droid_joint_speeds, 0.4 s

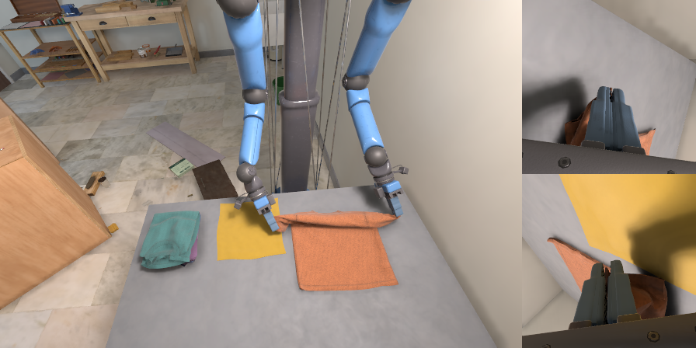R joints 12 -24 91 51 -40 -143, 386 -167 848, 64 37 -67, -73 0 -69, 7. L joints 3 -27 94 -35 -28 -61, 375 293 853, 65 31 -69, 73 0 69, 3. Torso joints 840. Base. Camera 850 -199 1643, -68 0 -73, 7 100 -6

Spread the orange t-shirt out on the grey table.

[-0.01, 0.02, -0.03, 0.00, 0.01, 0.00, 0.94, -0.01, 0.02, -0.03, -0.04, 0.02, 0.04, 0.95, 0.000, 0.000, 0.000, 0.000]
